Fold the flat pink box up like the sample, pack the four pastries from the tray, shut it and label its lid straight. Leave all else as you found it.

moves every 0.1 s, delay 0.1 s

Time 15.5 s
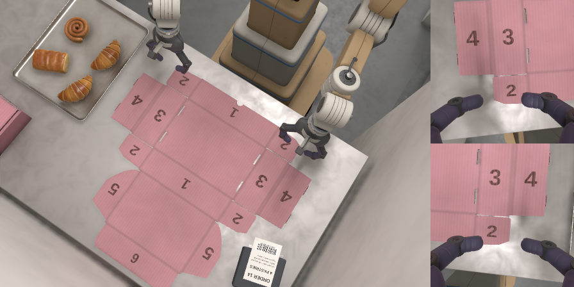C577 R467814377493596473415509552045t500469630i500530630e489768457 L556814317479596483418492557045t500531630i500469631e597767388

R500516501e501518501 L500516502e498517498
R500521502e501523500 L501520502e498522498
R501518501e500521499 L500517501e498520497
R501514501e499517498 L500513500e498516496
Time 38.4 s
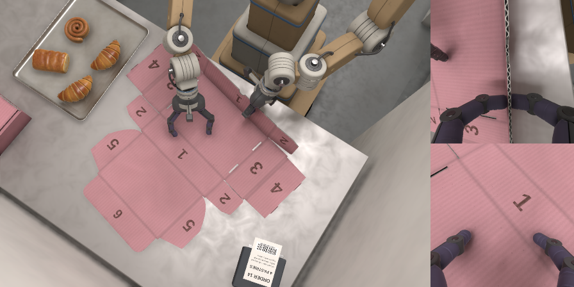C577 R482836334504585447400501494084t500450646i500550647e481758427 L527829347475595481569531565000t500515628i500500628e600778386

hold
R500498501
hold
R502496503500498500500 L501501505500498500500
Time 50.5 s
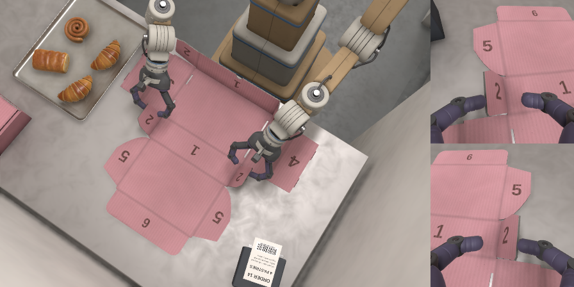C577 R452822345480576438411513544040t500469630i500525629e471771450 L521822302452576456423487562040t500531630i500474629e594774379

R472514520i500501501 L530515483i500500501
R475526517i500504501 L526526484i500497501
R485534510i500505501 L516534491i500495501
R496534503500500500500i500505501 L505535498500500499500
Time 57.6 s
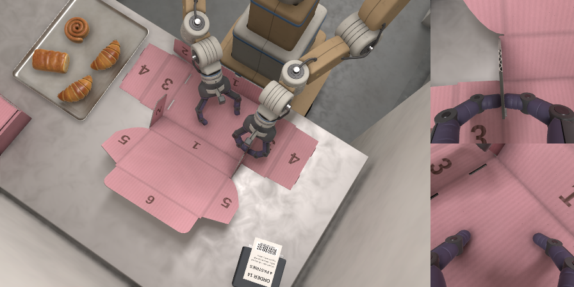C577 R504837346516584448405500470084t500449646i500550646e485770440 L524830318475589461415500553000t500508629i500493630e591774383

Rt500503501 L508523514508500495500
Ri500499502 L506522511508501494500
L504518507507501495500
Rt500501501i500501502 L503515505506501496500
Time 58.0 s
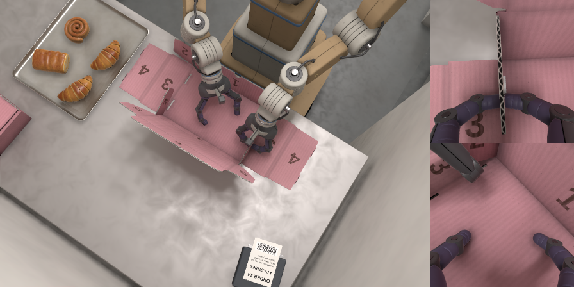C577 R504837346516584449405500470084t500449646i500550647e485770440 L527838323481594470415500553000t500508630i500494629e589773383

R497496505502502500500t500488501i500515501 L502513504504501497500i500525481
R494482509503505500500t500474499i500529499e494504508 L501512503
R489471511502503501500i500529496 L501509502
R485471514501498504500t500489499i500512498 L502505503501500500500
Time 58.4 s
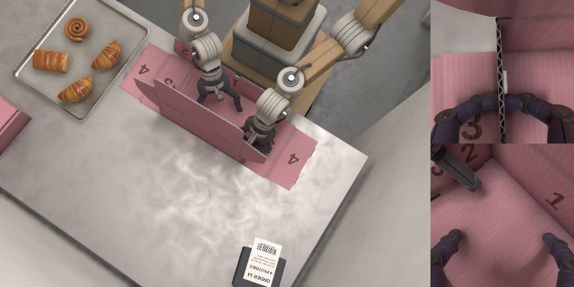C577 R500829349513586450404499473126t500425646i500578646e483772443 L527841323483595473416500554000t500508629i500494629e587773382

R481475515500491507500t500498500i500499500
R476478517499485510500t500501500
R475481518499482512500
R476482520499482511500i500499500
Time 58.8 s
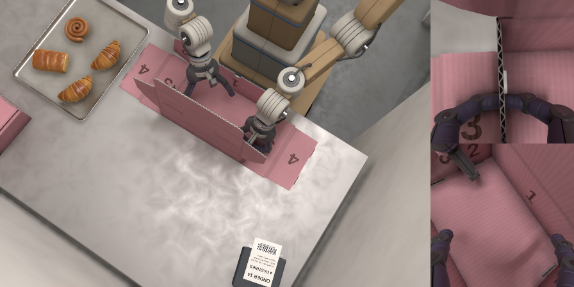C577 R492821355511587451411486456126t500425646i500574647e478773447 L527841323483595473416500554000t500508629i500494629e587773382

R479484524499483509500
R484487529499484506500
R487488532499484504500e488500508
R487487531499484504500e466492510
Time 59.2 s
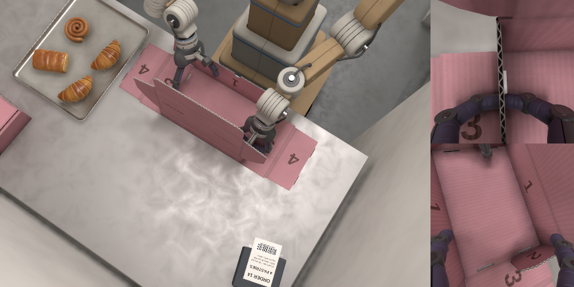C577 R485816367514586452426476437126t500425646i500574647e474774452 L527841323483595473416500554000t500508629i500494629e587773382

R486488532499485504500e446482515
R487489533500485503500e445478519
R491492526501489502500e464483514
R497496512e485492505
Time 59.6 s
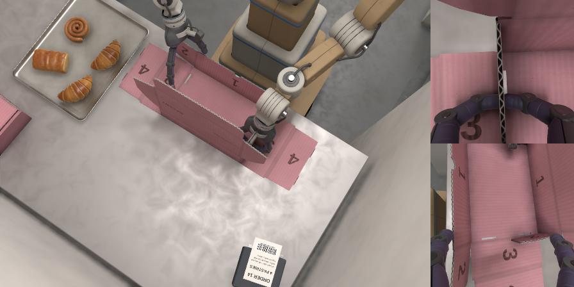C577 R479812379518587454442472424126t500425646i500574647e455767459 L527841323483595473416500553000t500508629i500494629e587773382

hold
hold
hold
hold
hold
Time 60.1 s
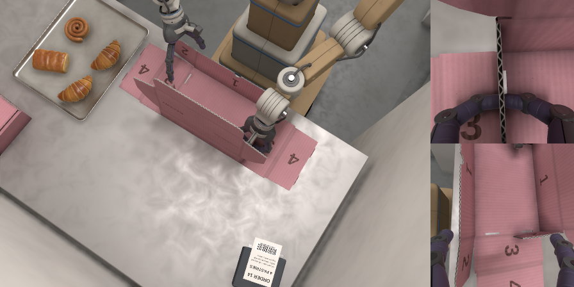C577 R479812380519587454442472423126t500425646i500574647e454766459 L527841323483595473415500553000t500508629i500494629e587773382

R501499499
hold
hold
hold
R502509502499499502500e499501507
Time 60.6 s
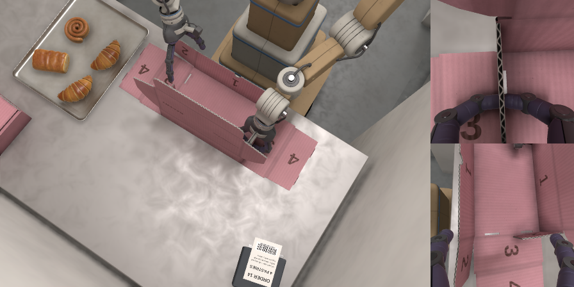C577 R479812379519587454442472423126t500425646i500574647e454766459 L527841323483595473415500553000t500508629i500494629e587773382

R501518503499499505500e498502511
R498519497502501507500e497497497
R494516488507502506500e496489476
R492514483515502502500e497477453
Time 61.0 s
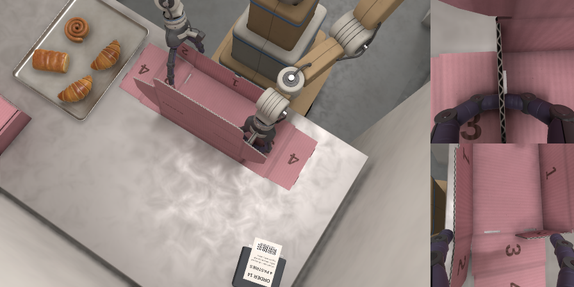C577 R478820378512590458444471422126t500425646i500574647e453765457 L527841323483595473415500553000t500508629i500494629e587773382

R491512483520502498500e500468442
R494505489514502497500e501475460
R498500497505501499500t500501501
hold
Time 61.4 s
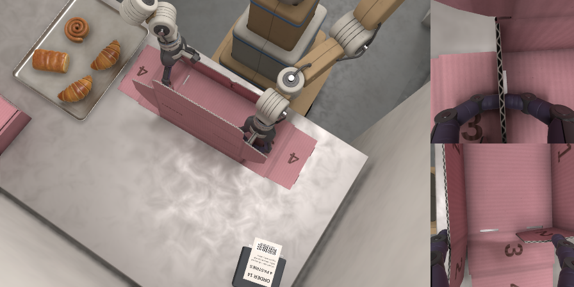C577 R475823373513596475442487420126t500425646i500576646e453756442 L526841323483595473415500553000t500508629i500494629e587772382

hold
R499498500499499501500t500501500i500497501
R497496499497498502500e494498504
R498498499499499500500i500498501e494494499
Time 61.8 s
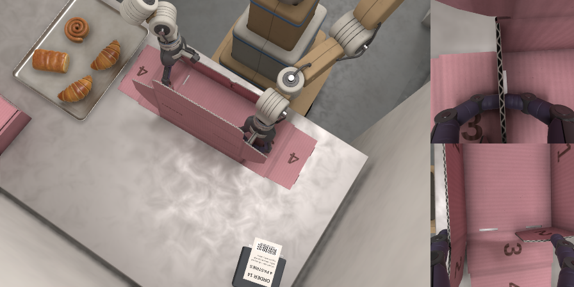C577 R474822373512596473444484419126t500425646i500574646e452756442 L526841323483595473415500553000t500508629i500494629e587773382

R500501500503500498500i500500501e498492491
R501504500505500497500i500501500e501492489
R501506501505500497500e502493490
hold
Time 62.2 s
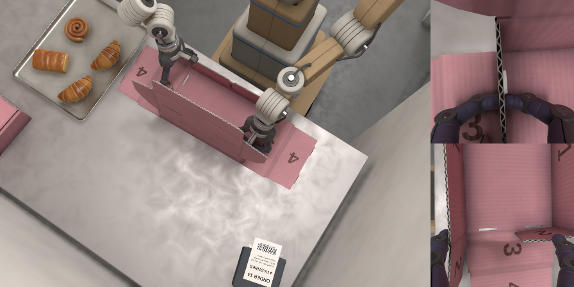C577 R474823372514596476443488419126t500425646i500578645e451753440 L526841323483595473415500553000t500508630i500494629e587772382

R500506501i500495502
hold
Ri500493503
Ri500493503 Lt500487491i500520487
Ri500492503 L503503502t500495497i500508496
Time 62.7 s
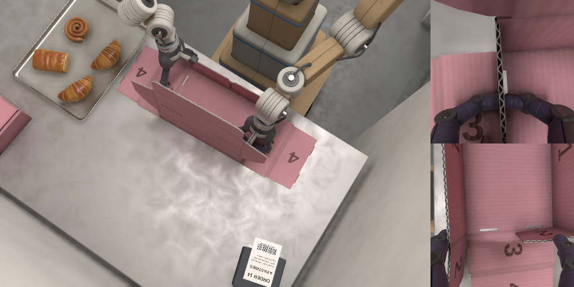C577 R474823372514596475443487419126t500425646i500577645e451753440 L527841323483595473415500553000t500509630i500494629e587772382

L503501502t500501500i500499500
Ri500491504 L502501502t500503500i500497500
Rt500501501i500491504 Lt500505500i500495500
Ri500490504 Lt500518501i500481501
Lt500527501i500476501
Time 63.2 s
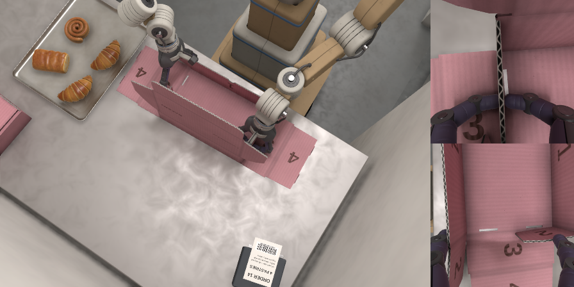C577 R474823372514596475443487419126t500425646i500577645e451753440 L527841323483595474416500554010t500514629i500488629e587772382

Ri500489505 Lt500527500i500476500
Ri500488505 L501496502t500521501i500481500
L501477503t500513501i500487500
Ri500487505 L502456503499501502500t500496503i500501500
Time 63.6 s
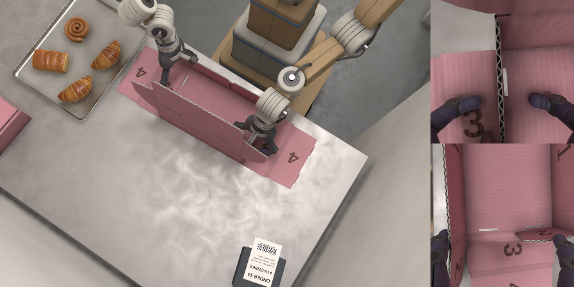C577 R474823372514596475443487419126t500425646i500577646e451753440 L527835324483595473416500554066t500544630i500462630e588773383

Rt500502500 L505446505497504504500t500484501i500517497
Ri500487504 L510447504495509504500t500489501i500508500
Ri500486504 L517464497491524498500t500490498i500512498
Ri500486505 L523480489486540491500t500500499i500496502
